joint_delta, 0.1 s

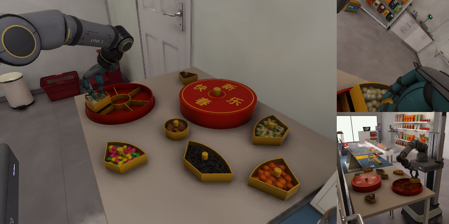R joints -28 64 1 46 34 92 -123, 438 323 924, -5 4 -100, -84 54 7, 6, tips 13 30 104, 18 48 105, 4 50 104. Torso joints 568. Base. Camera 331 -374 1254, 42 73 -54, 85 -52 -5

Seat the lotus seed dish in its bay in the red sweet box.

R500505501509498489492494t501516494i499491497m500494498
